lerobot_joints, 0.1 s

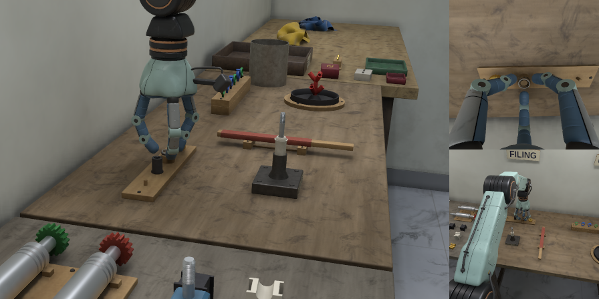R joints 27 52 61 6 59 -65, 555 -292 837, 0 1 -100, 82 58 1, 31, tips 0 -23 146, 21 12 146, -21 12 146. Torso joints 240. Camera 643 634 1168, -18 -92 -34, -98 18 4
{"j1.pos": 26.9, "j2.pos": 51.7, "j3.pos": 61.4, "j4.pos": 5.5, "j5.pos": 58.8, "j6.pos": -64.8, "grip.pos": 22, "thumb_x.pos": 0.0, "thumb_y.pos": -23.1, "thumb_z.pos": 146.4, "index_x.pos": 20.8, "index_y.pos": 11.9, "index_z.pos": 146.5, "middle_x.pos": -20.8, "middle_y.pos": 12.2, "middle_z.pos": 146.4, "t1.pos": 239.6}

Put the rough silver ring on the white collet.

{"j1.pos": 26.9, "j2.pos": 52.1, "j3.pos": 61.6, "j4.pos": 5.6, "j5.pos": 58.1, "j6.pos": -64.9, "grip.pos": 16, "thumb_x.pos": 0.0, "thumb_y.pos": -18.6, "thumb_z.pos": 146.4, "index_x.pos": 16.9, "index_y.pos": 10.0, "index_z.pos": 146.5, "middle_x.pos": -16.8, "middle_y.pos": 10.2, "middle_z.pos": 146.4, "t1.pos": 239.6}
